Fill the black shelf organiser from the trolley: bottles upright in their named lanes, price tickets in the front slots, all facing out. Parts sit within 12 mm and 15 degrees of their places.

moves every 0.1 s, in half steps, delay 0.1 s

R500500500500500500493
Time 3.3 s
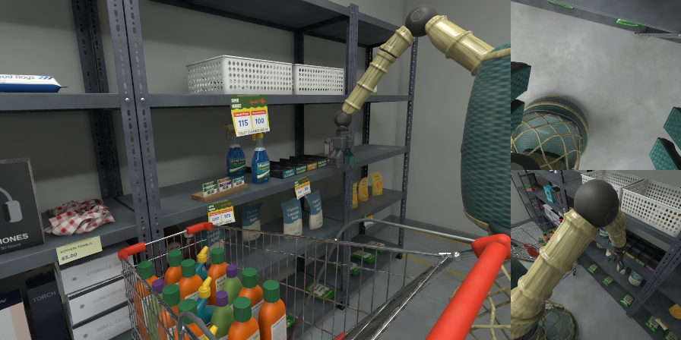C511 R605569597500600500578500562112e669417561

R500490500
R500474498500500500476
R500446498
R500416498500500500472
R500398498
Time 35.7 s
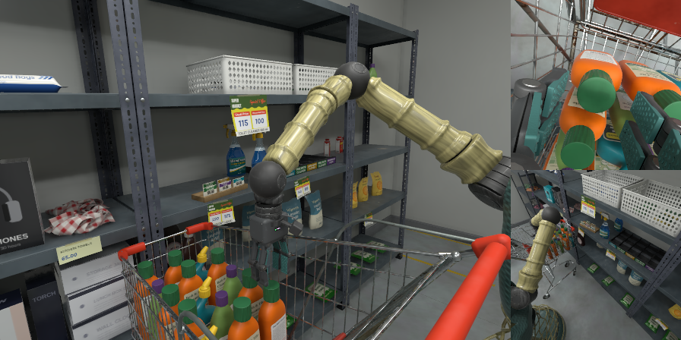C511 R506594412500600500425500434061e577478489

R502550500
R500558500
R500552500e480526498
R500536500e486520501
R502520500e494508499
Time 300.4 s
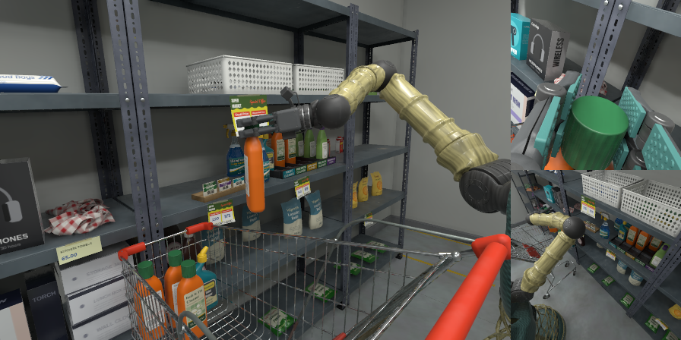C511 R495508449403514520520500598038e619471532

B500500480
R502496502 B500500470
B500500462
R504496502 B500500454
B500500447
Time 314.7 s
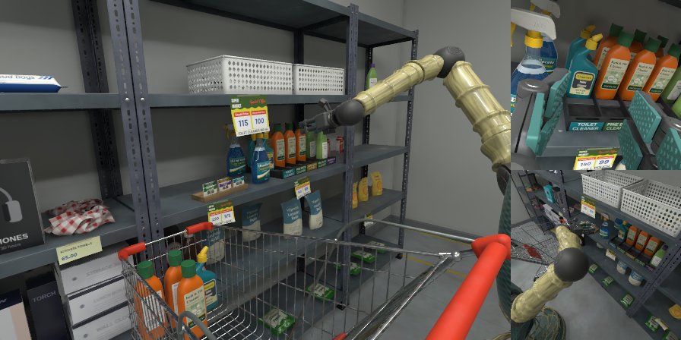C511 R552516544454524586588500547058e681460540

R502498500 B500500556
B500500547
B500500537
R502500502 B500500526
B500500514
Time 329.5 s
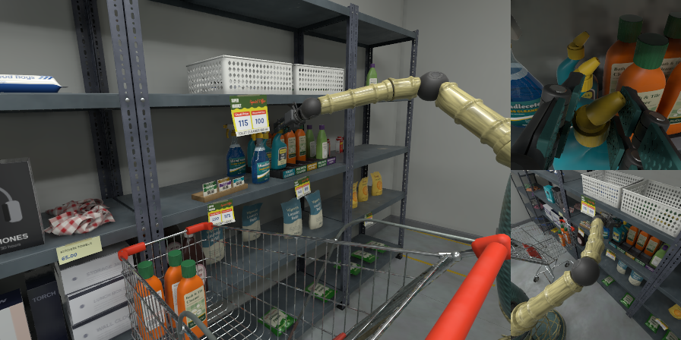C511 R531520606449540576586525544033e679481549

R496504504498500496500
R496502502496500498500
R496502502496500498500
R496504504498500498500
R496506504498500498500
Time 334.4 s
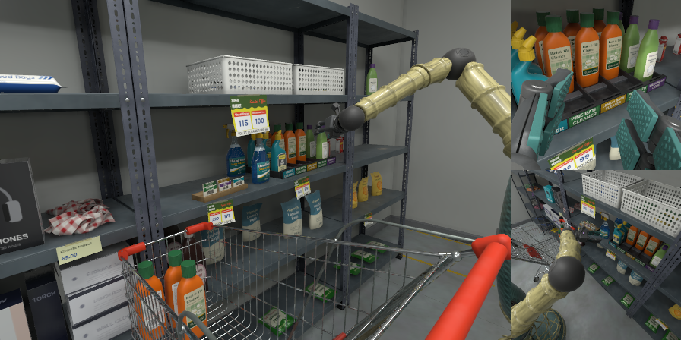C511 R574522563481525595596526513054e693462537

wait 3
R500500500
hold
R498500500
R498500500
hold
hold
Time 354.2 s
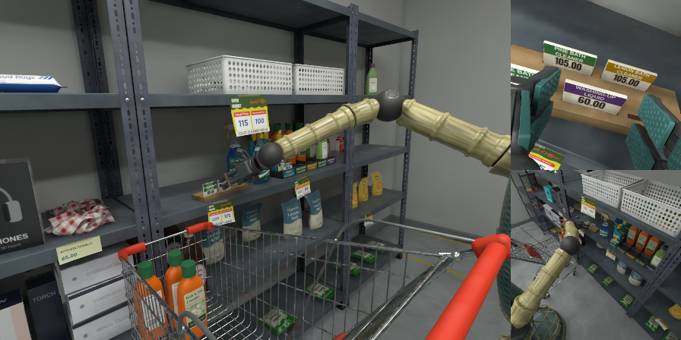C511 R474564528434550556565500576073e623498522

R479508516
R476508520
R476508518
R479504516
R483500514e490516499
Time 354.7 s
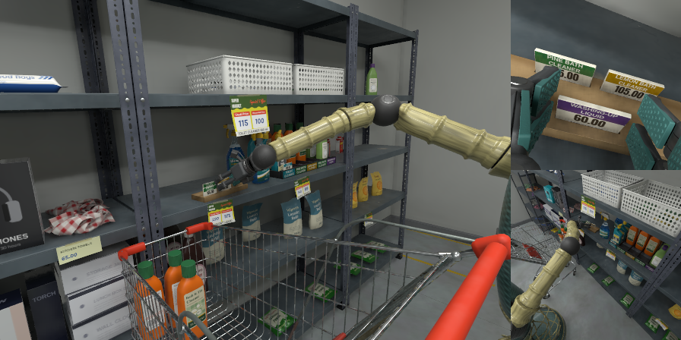C511 R468566532434550556565500576073e620502521

R491498507e492512501
R496500500
hold
R500500498500500500481
hold
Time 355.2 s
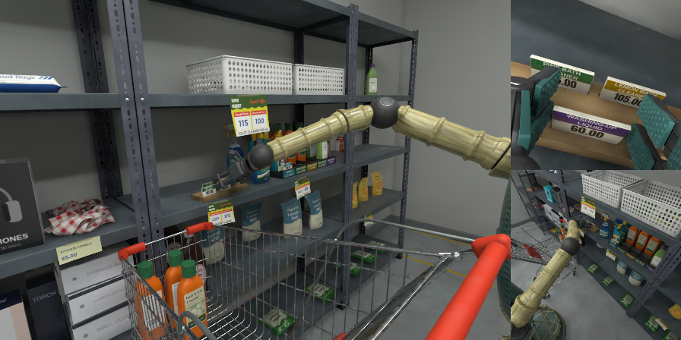C511 R466566534434550556565500576073e618505521

hold
hold
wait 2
R500484500
R502470498
R513468489
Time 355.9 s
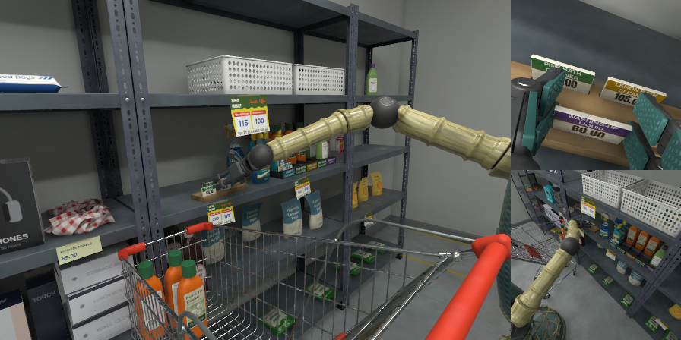C511 R466565534434550556565500576065e619504521

R528478475
R550488457500502500500e531462509
R571494447e540456514
R587494463500502498500e552454523
R596496495500502498500e564458536
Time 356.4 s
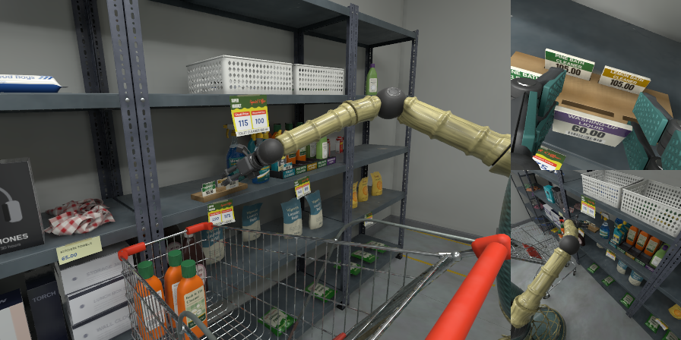C511 R477560525434550556565500576065e626495522

R596496537e575466549
R593494569498502498500e584474558
R592494582e590482562
R594494583500502500500e594486561
R595492585500504500500e596490557
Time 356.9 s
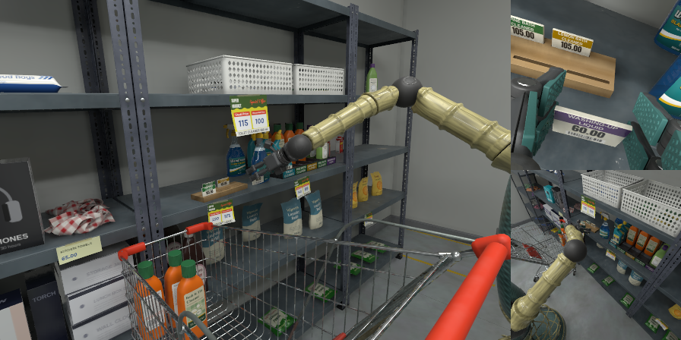C511 R500559533435550557566500575065e647486536

R595494585e600494555
R595494585e601496550
R595494585500502498500e603500546
R594492583
R594494581500502500500
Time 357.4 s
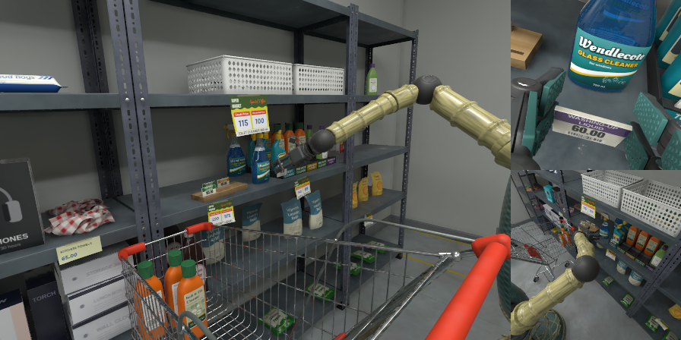C511 R529557559436550558567500574065e676484551

R594492581500502500500
R594492583
R594492583500504498500e607522528
R592492583e607528524
R592494583500502500500e606528518
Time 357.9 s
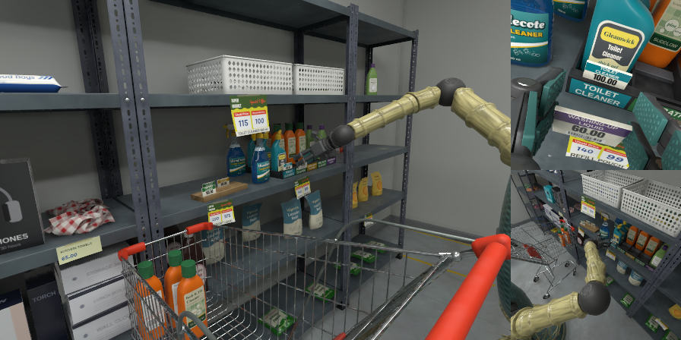C511 R556555582437550559568500573065e706488560

R594492583
R594492581500502500500
R594492581
R594492581
R592494582500504500500
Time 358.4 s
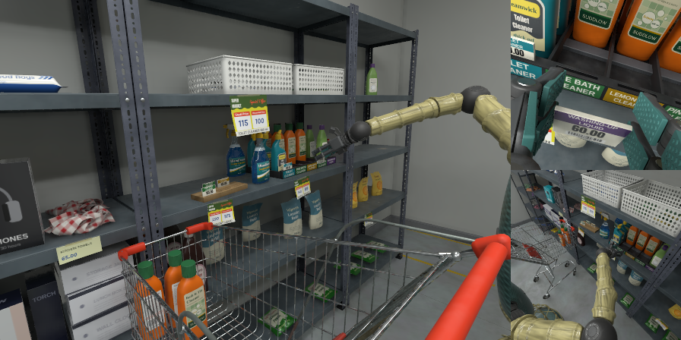C511 R582553606437550560569500572065e735497563

R589496588
R577500591
R549506592e528530503
R515512591
R478510581
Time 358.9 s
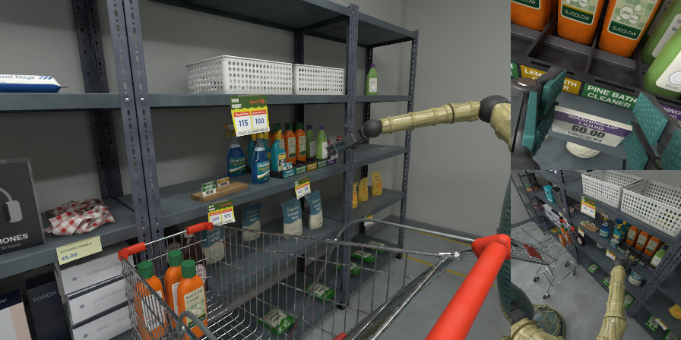C511 R604553631438550560570501571065e754507563

R454504565
R447500549
R452500541
R463504532
R472506523
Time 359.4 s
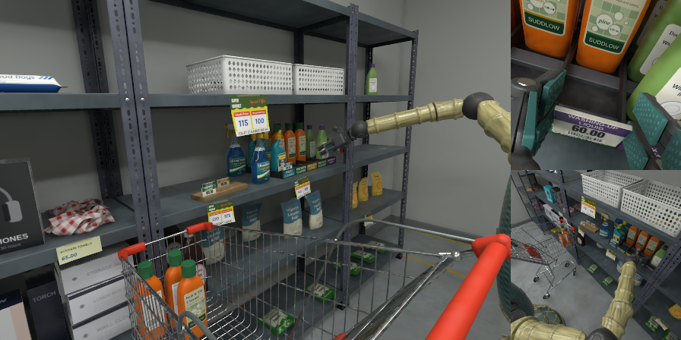C511 R594555649438550561570500571065e737502565

R483502510
hold
hold
hold
R500502500
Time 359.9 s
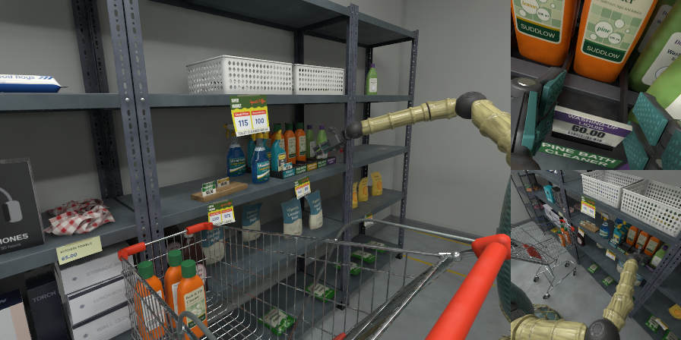C511 R591556652438550561570500571065e732502566

R500504498502500500500
R500508498
R500510498502502500500
R498510498
R498508498
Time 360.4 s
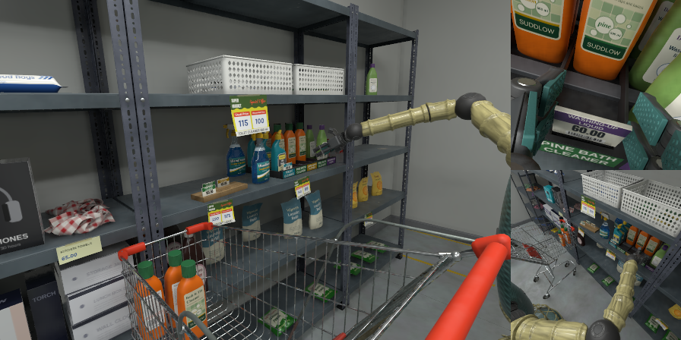C511 R591558652439550562571500571065e732503567

R500508498
R500510498
R500514498
R500518500500500500500
R500512500
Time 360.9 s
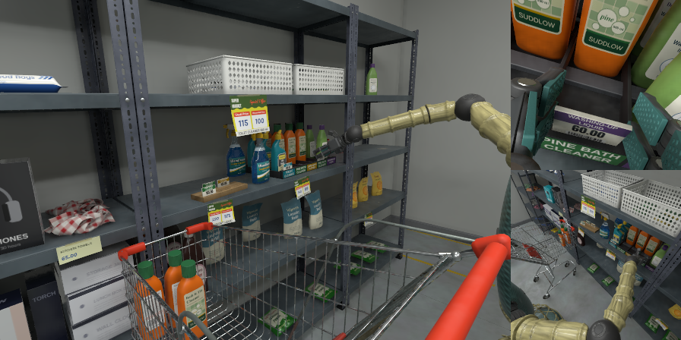C511 R591560652439549562571499571065e732504567

R500506498
hold
hold
R500500500500500500500
hold
hold
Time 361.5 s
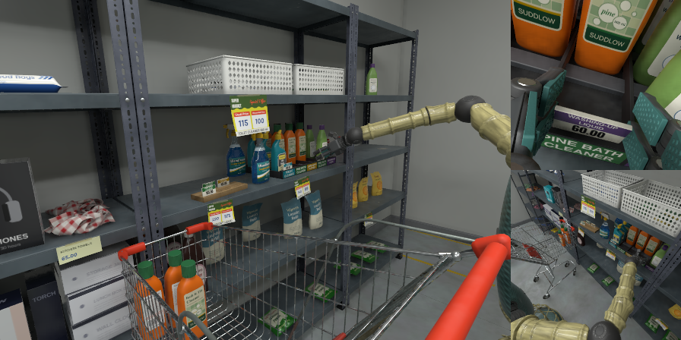C511 R591562652438548562570500571065e732506568

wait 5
R500498498500500500510
R500498498500500500508
hold
hold
hold
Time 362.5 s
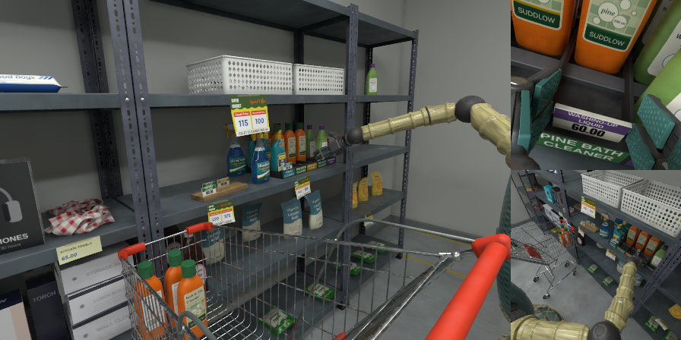C511 R591562652438548562570500571073e733506568

R502486496500500498500
R503474494500502498500
R507458489500510498497
R507452487498520496492
R501466492496534496500
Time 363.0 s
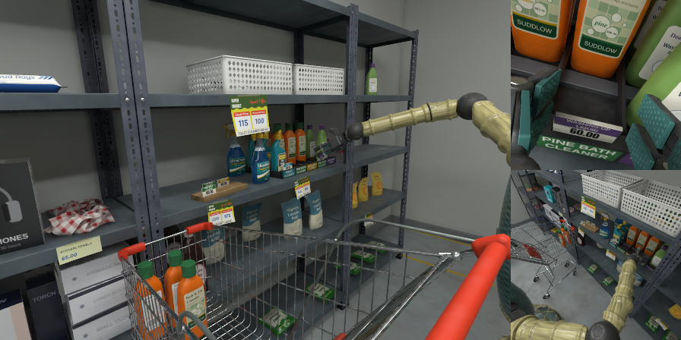C511 R592555651442550565574499567069e733503566

R496488498496546496494
R492498501493552495500
R494498501491554495494
R496496498492556497500e400472486
R494496499492556497494
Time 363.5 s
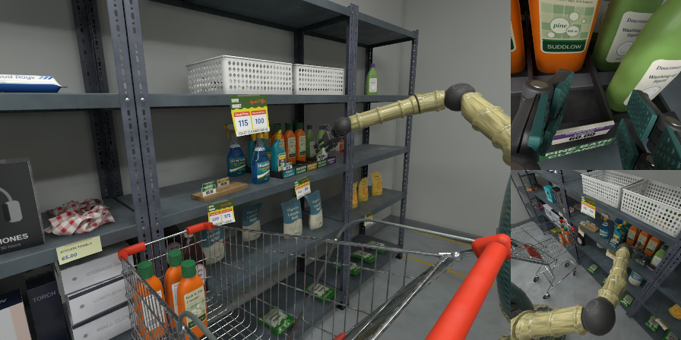C511 R592552651476556579596500529053e716493563

R494500501492556497500
R494500499492556499494e394496484
R494498497492558501500
R494498499492558501495
R492500497492556501500e398528486
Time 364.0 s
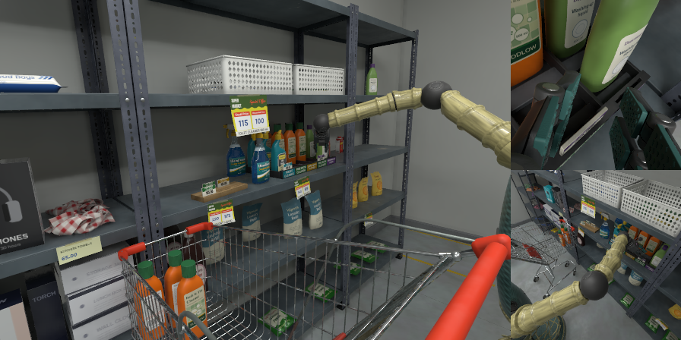C511 R590552651519563575597500476038e689490558

R494500497492554503494e403540489
R496500498494552505500
R494502499494548505500
R494524497496534502500
R498546496498520500500
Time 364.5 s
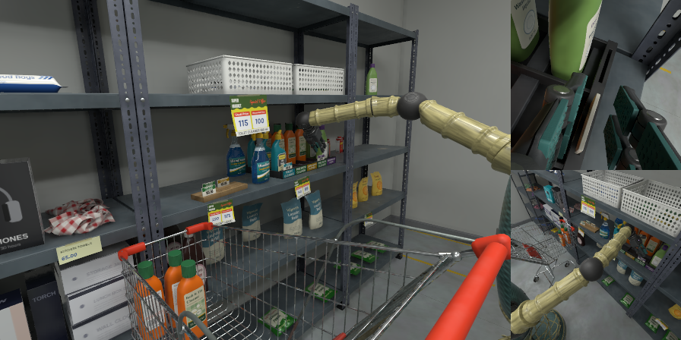C511 R589552651547569556577500436029e663500555

R502548498500510500500e487530509
R500536500
R500518500
hold
hold
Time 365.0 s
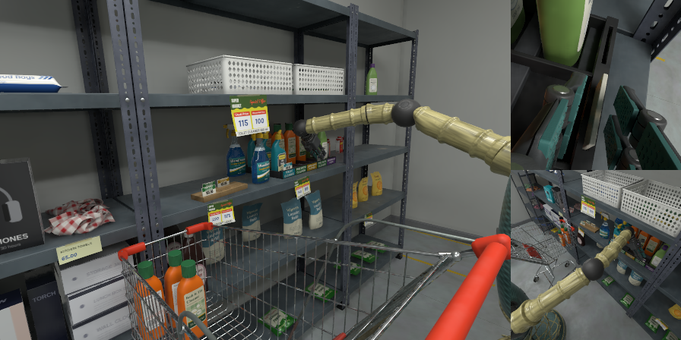C511 R589562651552569550570499429029e658507556

R500498498
R500500498500500500471
hold
hold
hold
hold
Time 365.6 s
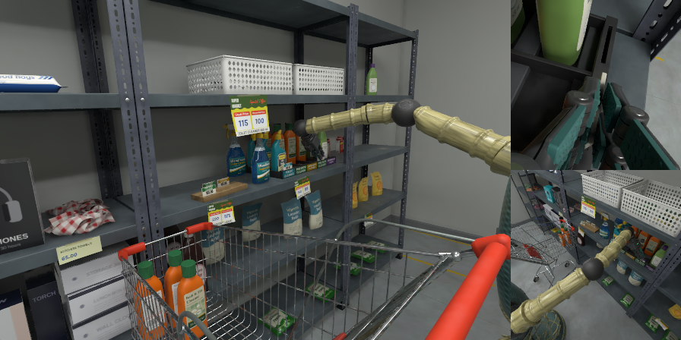C511 R589562651552569550570499429005e658507556

hold
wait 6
R500486498
R500474500
R504466504
R513468511
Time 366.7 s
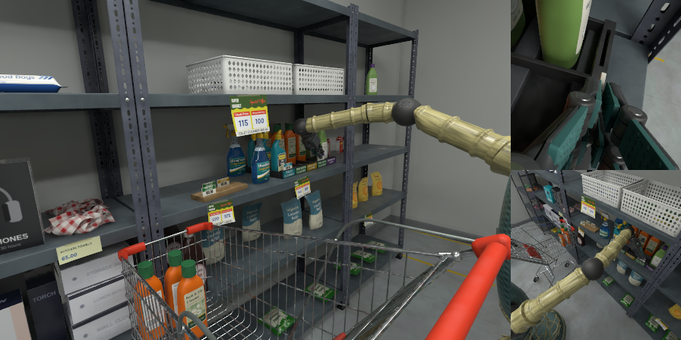C511 R589560651551569550570499429004e658506555

R531482525
R544496540
R551502547e530510519
R551504547e532512519
R542506540e521512514
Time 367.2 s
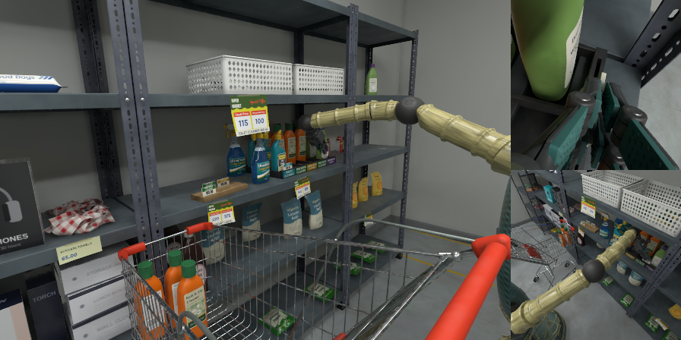C511 R598556659552569550570499429004e663505558

R531506533e513512511
R520506524
R514506519
R509504509
hold
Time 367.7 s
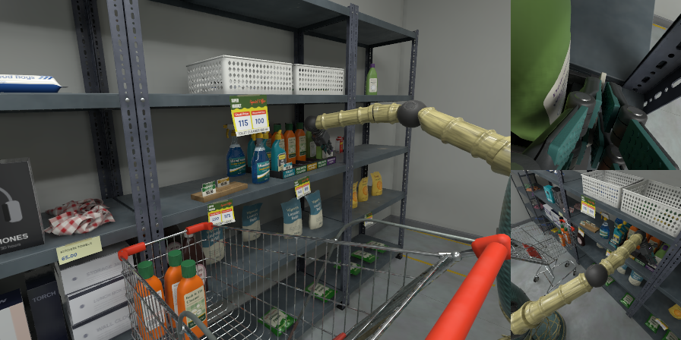C511 R606558668551569550570499429004e667508560

hold
hold
hold
hold
R500500500
R500506500
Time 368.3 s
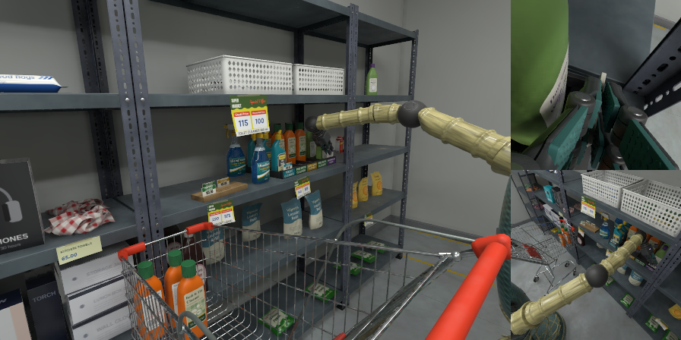C511 R607558669551569550570499429004e667508561

R500510498
R500510498
R500512498
R500516500
R500514500
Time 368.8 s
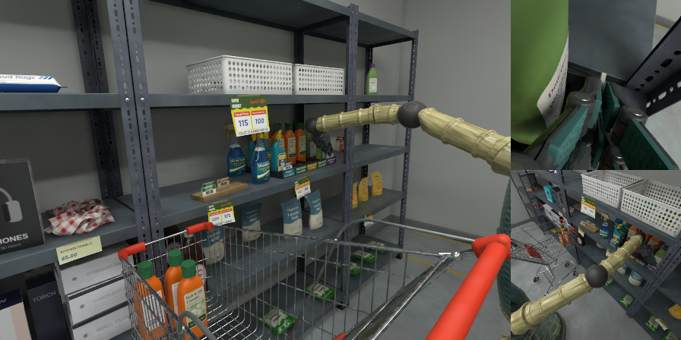C511 R607561669551569550570499429004e667509561

R498506500
R498502500
hold
hold
R500500500500500500500
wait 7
R500498498500500500510
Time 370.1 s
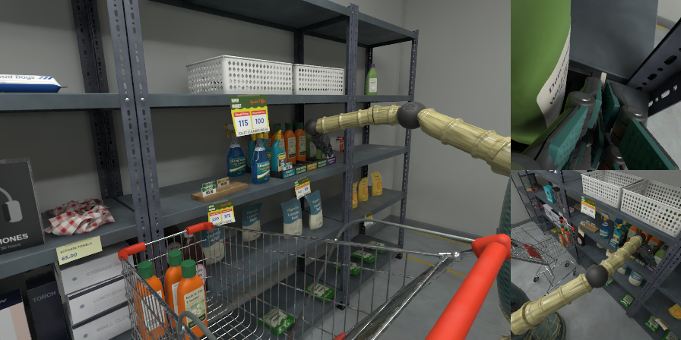C511 R607562669552569550570499429004e667510561

R500498498500500500507
hold
hold
R498496498
R491488491
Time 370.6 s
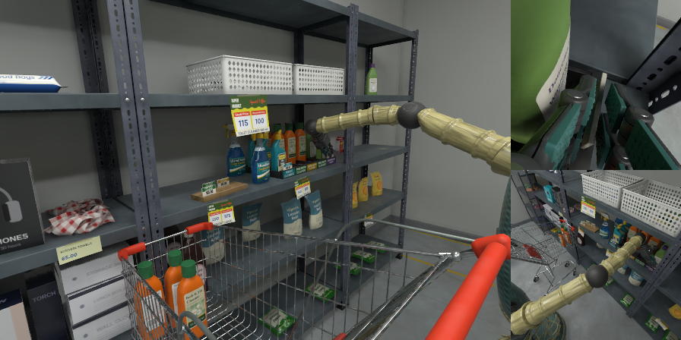C511 R607562669552569550570499429013e667509561

R482476482
R477462474502498500500
R481458466502494500506
R500468458504484496500
R521480452507472493508e590430499
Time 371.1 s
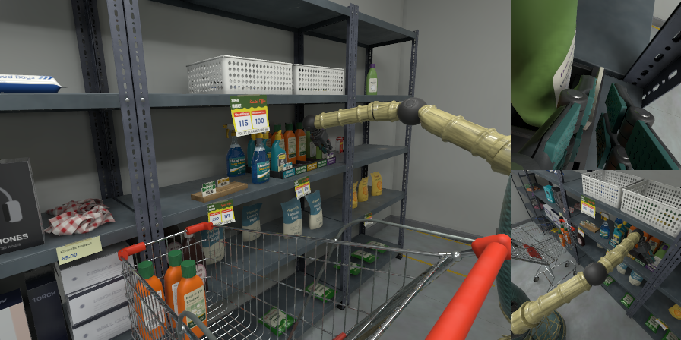C511 R602555663551569552572499431018e667504559

R535486446511466493500e614428499
R538488440511462493500e618434495
R533484426511458491508e617438489
R523476405513456493500e617442481
R514468390514458495505e604448476
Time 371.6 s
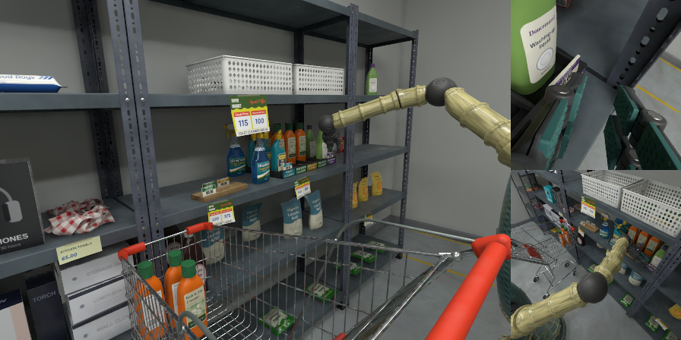C511 R610551647534558574591499459034e696485557

R499462384512462497500e584454472
R489460385510466497506e566460472
R485460385510468497500e558466472
R487460385510468499505e556470473
R487460385510468501500e554474473
